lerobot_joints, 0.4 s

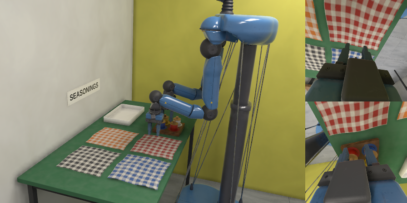R joints -48 5 106 0 -111 -40, 332 65 928, 0 0 -100, 100 -3 0, 50. L joints 17 -10 122 0 -111 -107, 349 299 922, 1 0 -100, -100 0 -1, 40. Torso joints 764. Base. Camera -63 1746 1614, 27 -91 -31, -95 -30 4
{"right_j1.pos": -47.9, "right_j2.pos": 4.9, "right_j3.pos": 106.4, "right_j4.pos": 0.3, "right_j5.pos": -111.3, "right_j6.pos": -40.0, "right_grip.pos": 53, "left_j1.pos": 17.1, "left_j2.pos": -10.3, "left_j3.pos": 121.6, "left_j4.pos": -0.1, "left_j5.pos": -110.9, "left_j6.pos": -107.1, "left_grip.pos": 43, "t1.pos": 764.1, "forward.pos": 0.0, "left.pos": 0.0, "turn_left.pos": 0.0}

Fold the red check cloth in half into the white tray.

{"right_j1.pos": -47.9, "right_j2.pos": 4.9, "right_j3.pos": 106.5, "right_j4.pos": 0.3, "right_j5.pos": -111.3, "right_j6.pos": -40.0, "right_grip.pos": 53, "left_j1.pos": 12.2, "left_j2.pos": -12.2, "left_j3.pos": 123.3, "left_j4.pos": 0.1, "left_j5.pos": -110.8, "left_j6.pos": -102.2, "left_grip.pos": 43, "t1.pos": 764.1, "forward.pos": 5.3, "left.pos": 24.9, "turn_left.pos": -0.1}
